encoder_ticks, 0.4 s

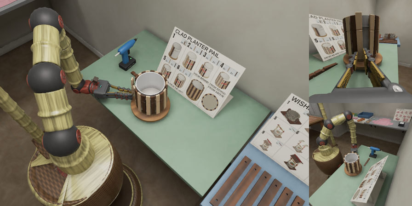R joints -53 39 26 116 -70 90 1, 420 88 73, 54 -84 0, -84 -54 0, 18. Torso joints 124. Base. Camera 23 -472 1001, 40 38 -83, 69 -72 0
1442,2488,2340,3372,1256,3067,2059,18,124,0,0,2048

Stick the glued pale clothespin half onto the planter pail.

1455,2488,2346,3376,1244,3065,2068,16,124,0,0,2048
